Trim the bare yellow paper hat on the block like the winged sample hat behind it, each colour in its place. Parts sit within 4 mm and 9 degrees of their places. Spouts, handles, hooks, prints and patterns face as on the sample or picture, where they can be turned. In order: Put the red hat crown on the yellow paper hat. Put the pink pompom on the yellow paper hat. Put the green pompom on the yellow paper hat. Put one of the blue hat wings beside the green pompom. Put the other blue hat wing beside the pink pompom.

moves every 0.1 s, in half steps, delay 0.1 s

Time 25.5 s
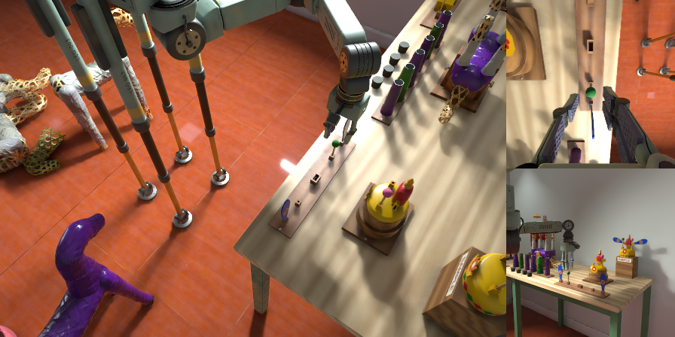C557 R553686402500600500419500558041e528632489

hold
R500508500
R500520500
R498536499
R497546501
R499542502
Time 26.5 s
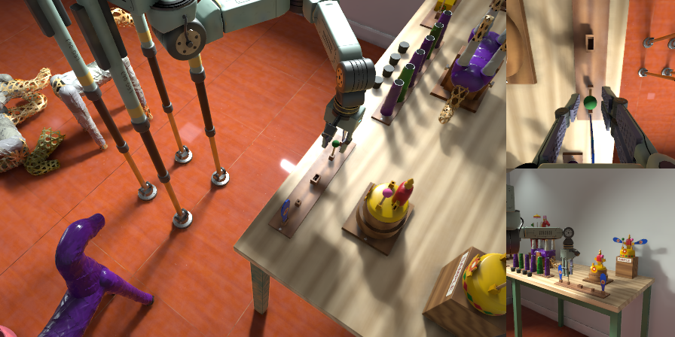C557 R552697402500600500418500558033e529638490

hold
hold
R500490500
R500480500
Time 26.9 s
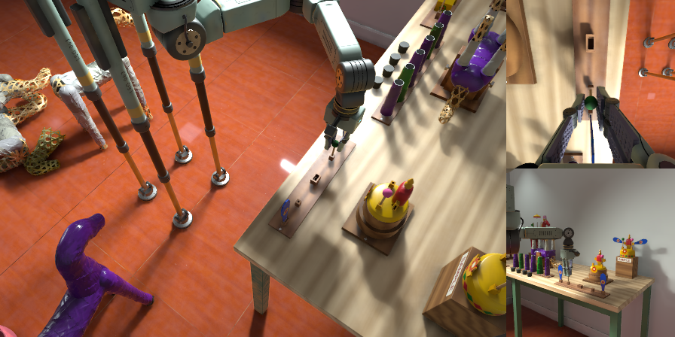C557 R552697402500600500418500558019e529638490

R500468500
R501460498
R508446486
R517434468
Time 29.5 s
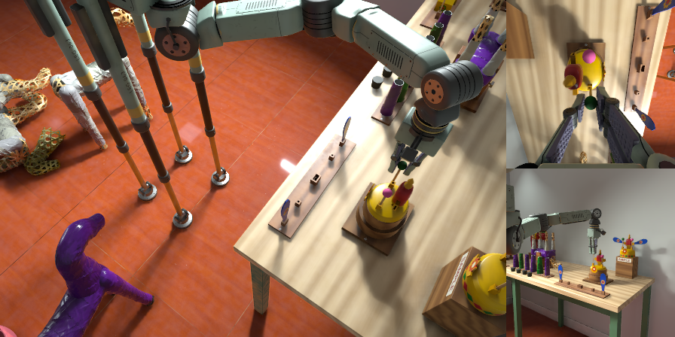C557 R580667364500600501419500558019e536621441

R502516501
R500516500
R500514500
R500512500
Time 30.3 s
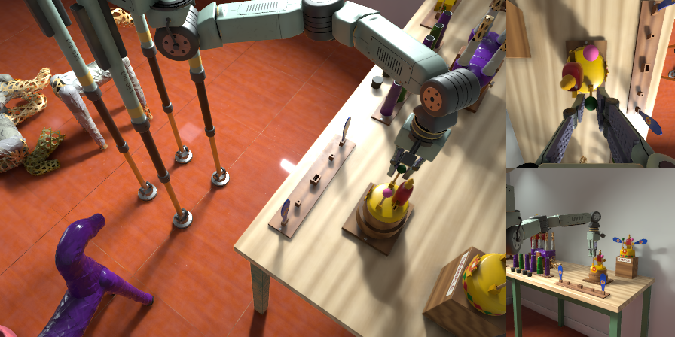C557 R581672364500600501419499558019e537624441

R500500500499500502505
hold
hold
hold
R500488500
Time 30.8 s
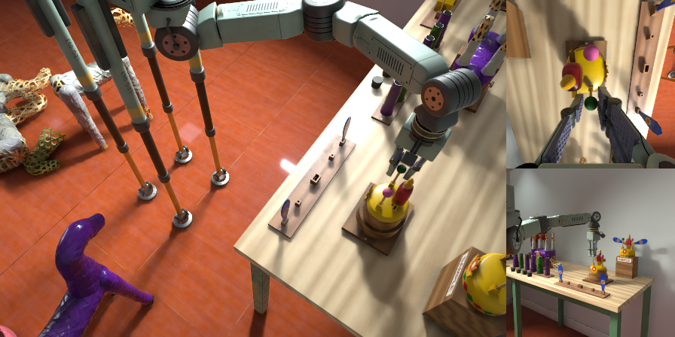C557 R581672364499600501419499558024e537624441

R497468501
R497452501499498497500
R497450501
R493464506
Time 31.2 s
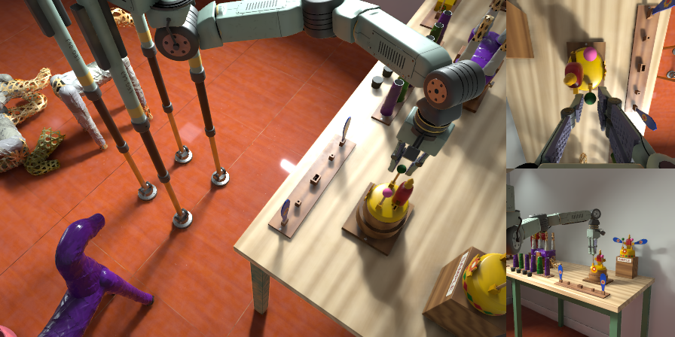C557 R581666364500600500419500558024e536621441

R483480510
R481496514
R485508511
R491518507
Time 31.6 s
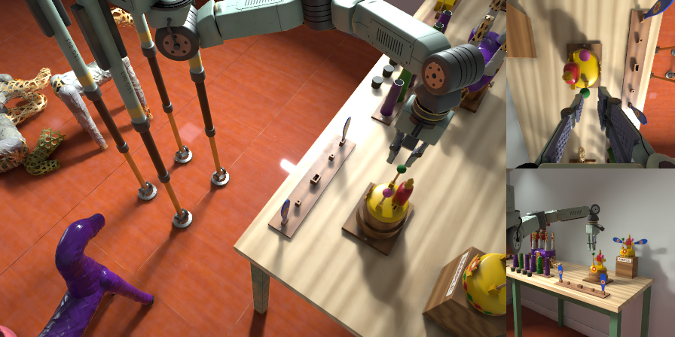C557 R578661366501600500418500558024e536618444

R497524503e504518506
R502524501e503518503
R500522500e504516501
R500514500
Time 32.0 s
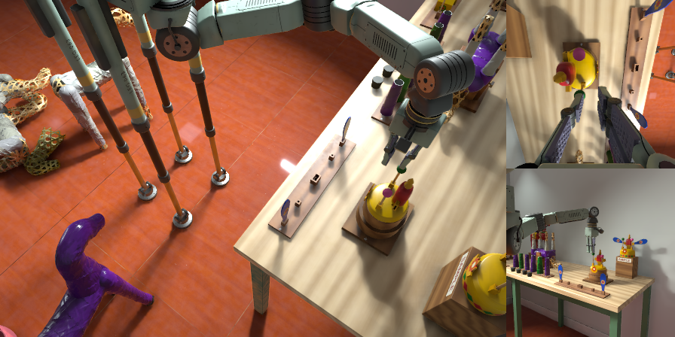C557 R577665367500600500418500558024e537621446

R500510500
hold
hold
hold
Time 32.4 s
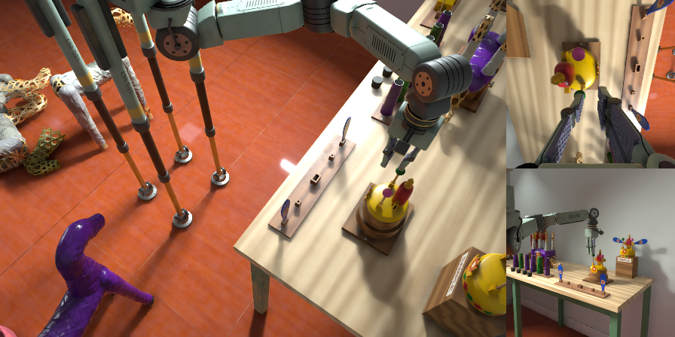C557 R577667367501600500418500558024e537622446

R500492500
R497482503500502500538
R493472512501508496500
R489474523502516490500
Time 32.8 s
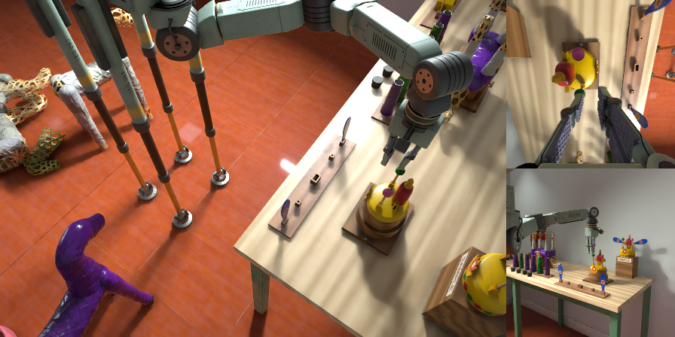C557 R577665368501600500419501559026e537621446

R486486531501524486500
R485502539502528484500
R484510541505530483500
R484510541505532483500
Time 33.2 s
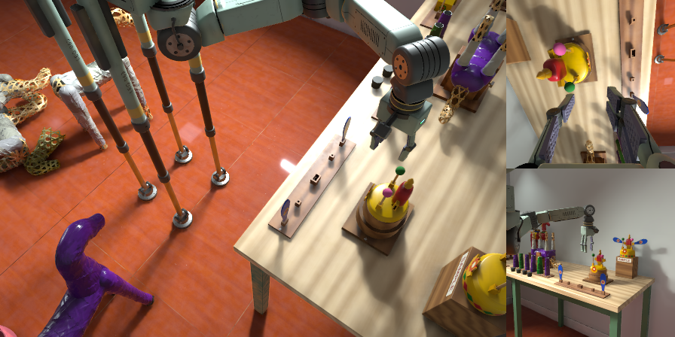C557 R574663375512599501431508572058e536619456

R485510539505532483500
R486510542503532482500
R484510541503532482500
R484510541505530483500
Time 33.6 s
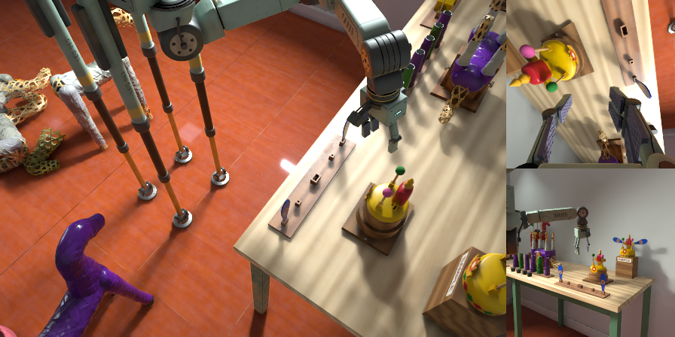C557 R570665383526597499452514586062e534618469

R485510539505530483500
R485510539502532484500
R484510541502532484500
R486508542505530483500
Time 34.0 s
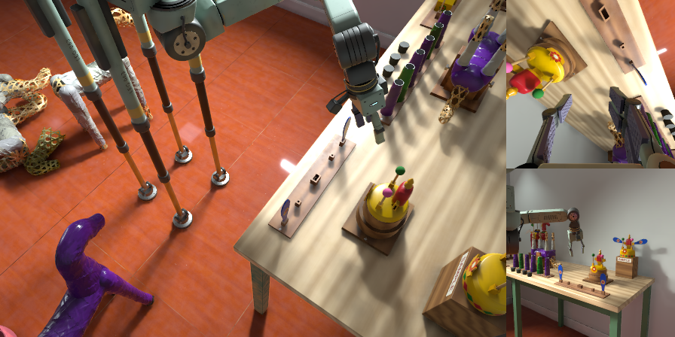C557 R567667392538592494475517595062e529619483

R484510541505530483500
R485510539503530482500
R485510539503530482500
R484510541505532483500
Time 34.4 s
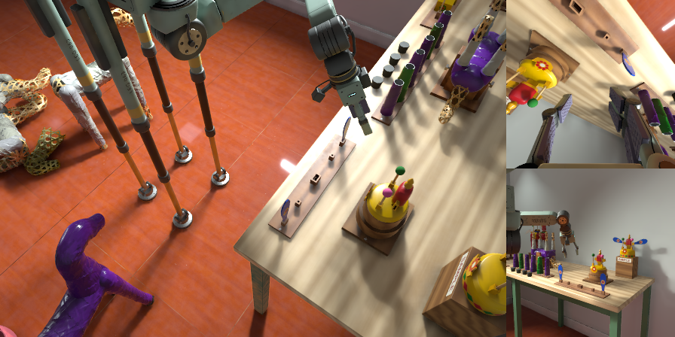C557 R564669399547587487496516599062e523621496

R484510541505532483500
R484510541503532482500
R483510538503530482500
R482510540503530482500e436534565
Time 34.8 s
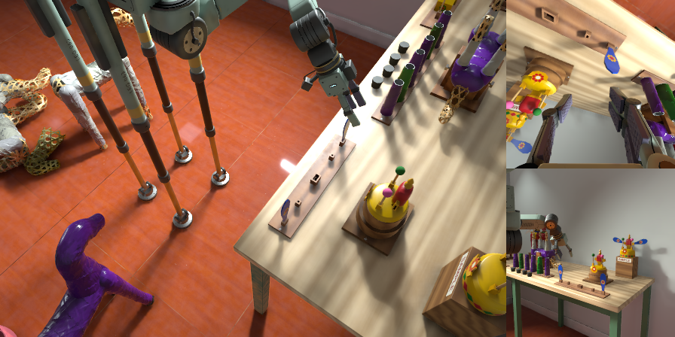C557 R560671409555580476524512596062e512625511

R482508540505532483500e429534565
R485512539505532483500
R485528539502530484500
R486544535502526484500
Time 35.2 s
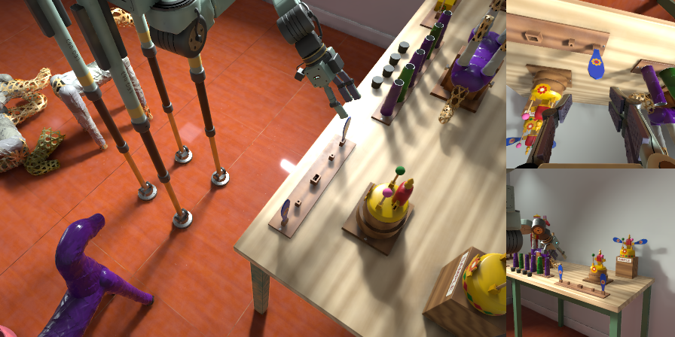C557 R556673417559573465547504588062e497632524

R490560524503518488500
R494568510502510494500
R499556504
R500532500
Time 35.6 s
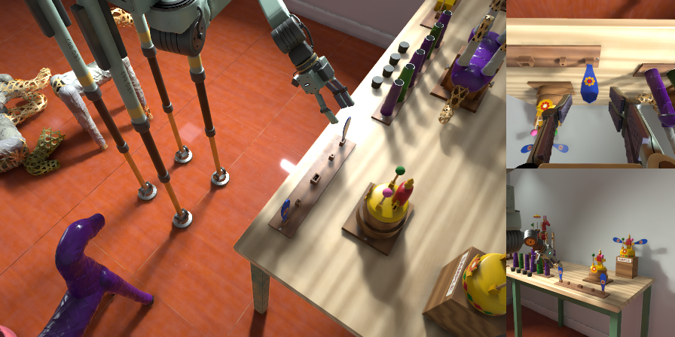C557 R555686422560569459557499582062e485642531

R500514500
R500506500
hold
hold
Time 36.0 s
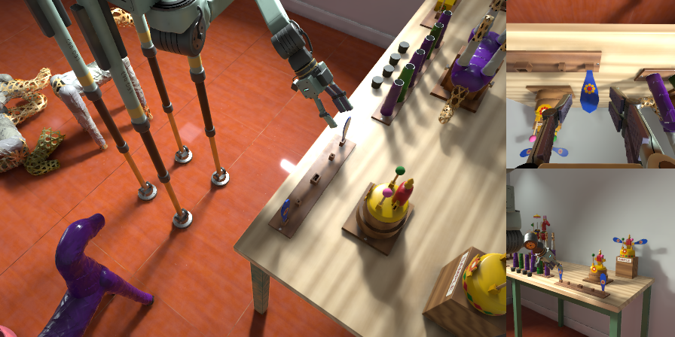C557 R555689422560569459557499582062e485645531

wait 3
R506506496498500499500
R513514490497502497500
R522524483495502496500
R527530481494500493500
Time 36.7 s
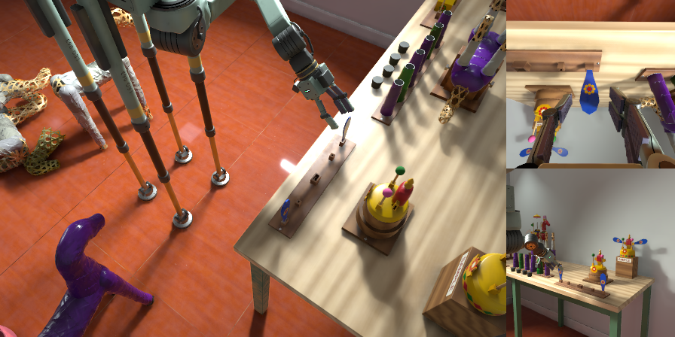C557 R556690421560568458558499582062e486647530

R524526482494500493500e510550487
R514518486497500497471
R507510492
R505506498
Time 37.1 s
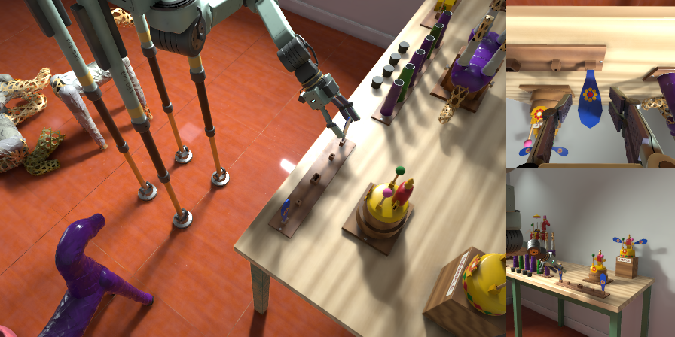C557 R561696417562565456558500582060e488655528

hold
hold
hold
hold
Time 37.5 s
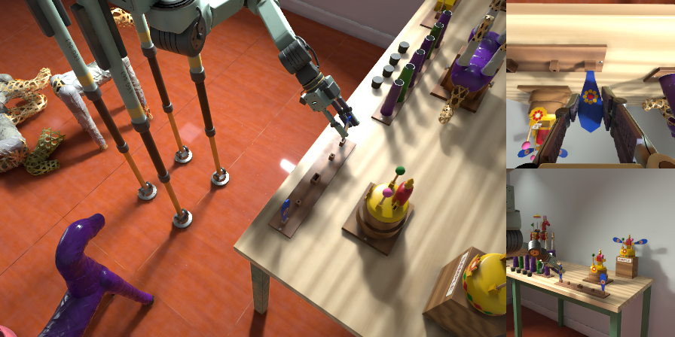C557 R561696417562565456558500582035e489656528

R500488500
R501476498
R501456496497500501500
R507442494494500504500
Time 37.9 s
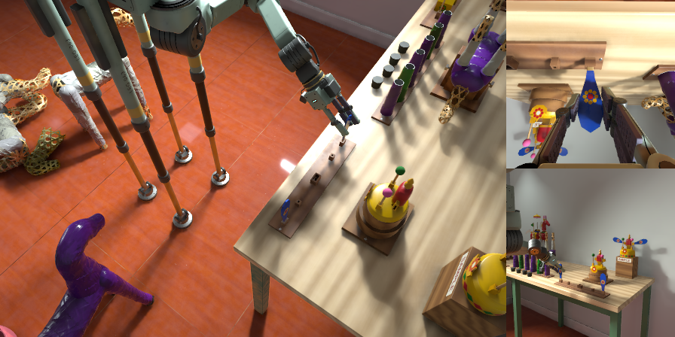C557 R561694417562565456558500582035e490654528

R517454485485502511500
R529478477476502518500
R534490473470502521500
R534492473470500521500e512526492
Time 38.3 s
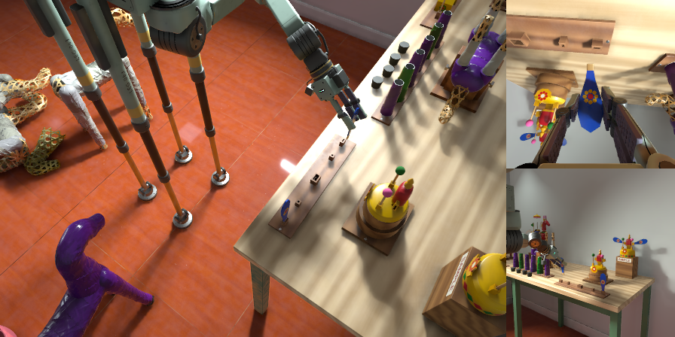C557 R565685414557564449558513581035e492648527

R532492474470500521500
R533492472470502521500
R534492473470502521500
R534492473468500522500
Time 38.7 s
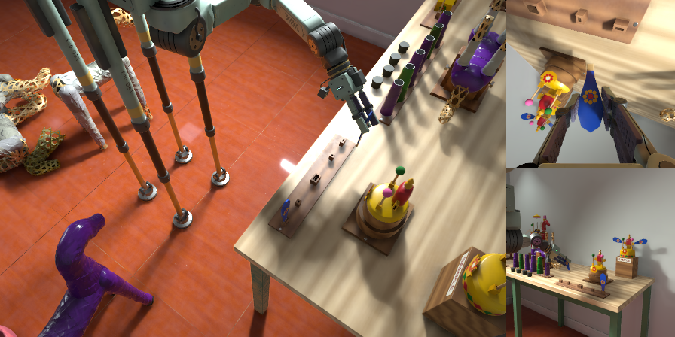C557 R572683408546560435554539574035e496653524

R534492475468500522500
R532492474470502521500
R534492473470502521500
R534494473470500521500
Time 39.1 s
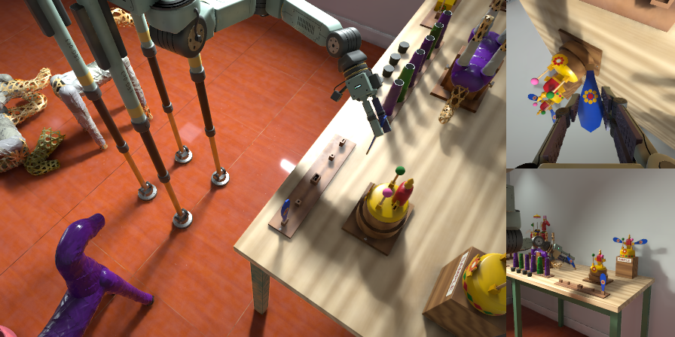C557 R578682403538551423547561564035e500661520

R534492473470500521500
R533492472470500522500
R533492472470502522500
R534492473470502521500
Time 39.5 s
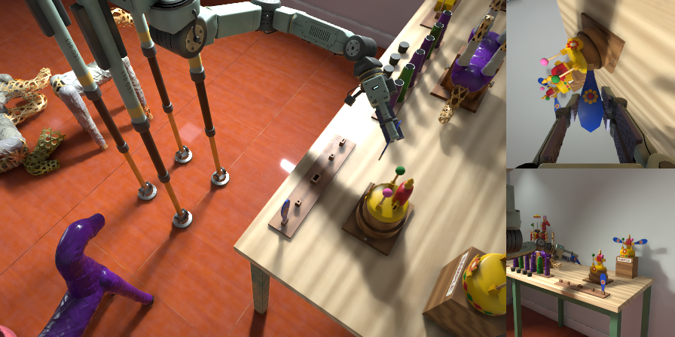C557 R586680396529537412535582546035e504672512

R534490473470500521500
R534492473470500521500
R534490473470500522500
R533492472472500521500
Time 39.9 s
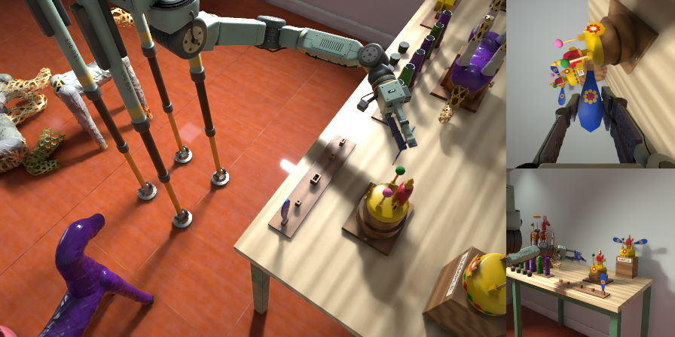C557 R594678390523521405521594526035e508682501

R527496463476500516500
R521502457480500512500
R512506459488498508500
R505504472
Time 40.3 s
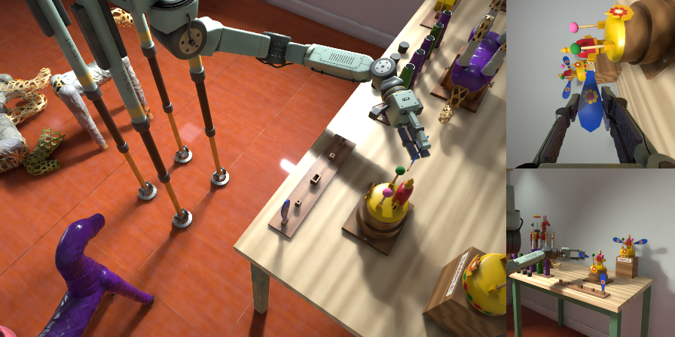C557 R599677384521508402510599510035e512688491

R501500486
hold
hold
hold
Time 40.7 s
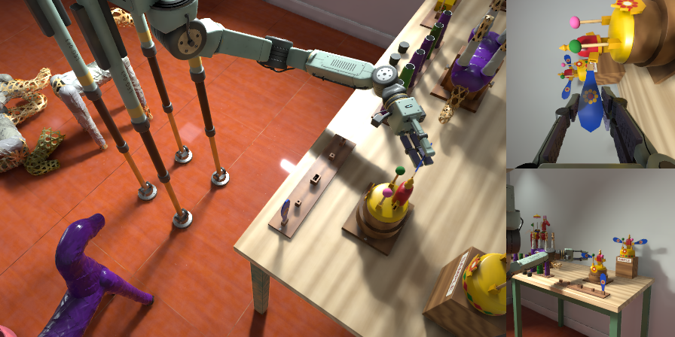C557 R600678379521505402507600507035e513689488

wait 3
R497502497501502498500
R494502493503502499500
R494502493503500499500
R494502493
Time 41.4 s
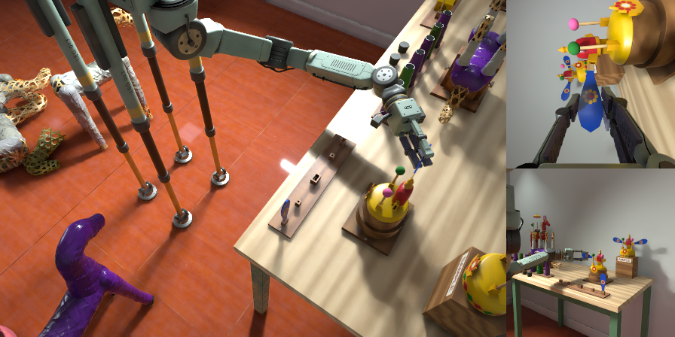C557 R599678378521506402508599508035e513688488

R494504493
R496504494
R499502497503500497500
R499500497506500496500
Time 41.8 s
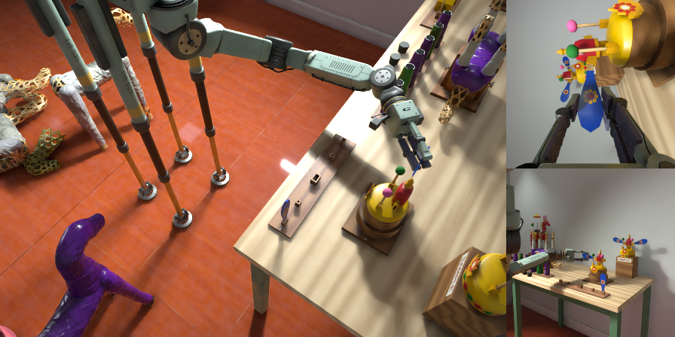C557 R599679377521506402508599508035e513689488

R498496495511500494500
R495492491514500491500
R492490488516500487500
R490490487516500487500
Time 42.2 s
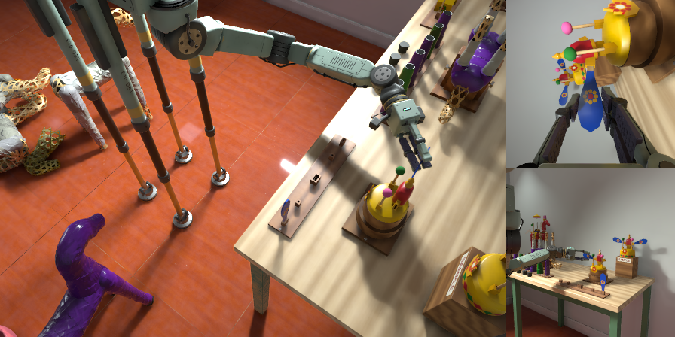C557 R598678376522512403513598515035e514685490

R495492491512500492500
hold
hold
hold
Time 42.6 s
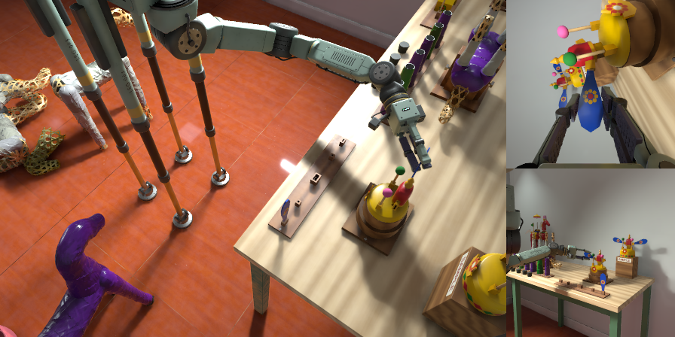C557 R597676374523519404519595523035e516680492

hold
R500500500500500500507
hold
hold
